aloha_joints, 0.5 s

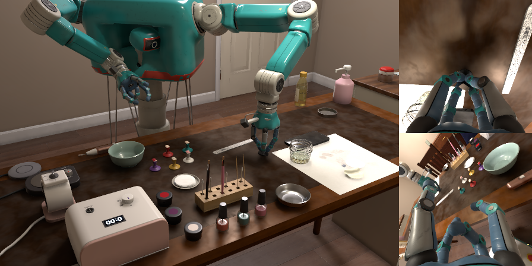R joints 103 12 -117 135 -5 -77 -56, 277 85 125, 49 74 -47, -25 -40 -88, 44, tips 0 -75 123, 22 0 124, 0 -17 79, -22 0 123. L joints 27 97 -53 109 -91 60 -61, 333 520 33, 0 -1 -100, 11 -99 1, 5, tips 0 7 124, 10 0 124, 0 -12 127, -8 0 125. Torso joints 396. Camera 1436 631 612, -86 -25 -44, -28 96 0
[0.477, 1.687, -0.925, 1.897, -1.594, 1.046, -1.073, 0.04, 0.000, 0.007, 0.124, 0.010, 0.000, 0.124, 0.000, -0.012, 0.127, -0.008, 0.000, 0.125, 1.792, 0.201, -2.038, 2.350, -0.079, -1.338, -0.979, 0.35, 0.000, -0.075, 0.123, 0.022, 0.000, 0.124, 0.000, -0.017, 0.079, -0.022, 0.000, 0.123, 0.396]

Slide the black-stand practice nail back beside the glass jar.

[0.465, 1.665, -0.934, 1.843, -1.596, 1.031, -1.113, 0.00, 0.000, 0.002, 0.122, -0.004, 0.000, 0.116, 0.000, -0.003, 0.123, 0.003, 0.000, 0.119, 1.792, 0.201, -2.038, 2.349, -0.077, -1.337, -0.979, 0.35, 0.000, -0.075, 0.123, 0.022, 0.000, 0.124, 0.000, -0.017, 0.079, -0.022, 0.000, 0.123, 0.396]
